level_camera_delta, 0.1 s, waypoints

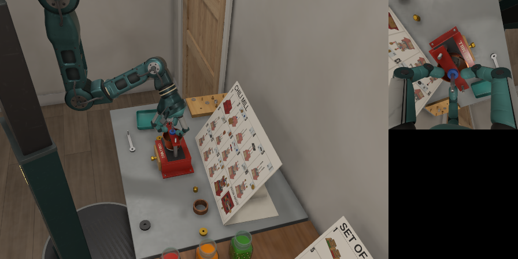R -54 869 955, 1 100 2, -72 -1 69, 36, tips 0 -28 137, 21 12 136, -23 14 137. Base. Camera 1025, 2 67 74, 100 -3 0

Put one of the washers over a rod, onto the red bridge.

R500470500499500500497t500503499i500500500m502499500 B500500500
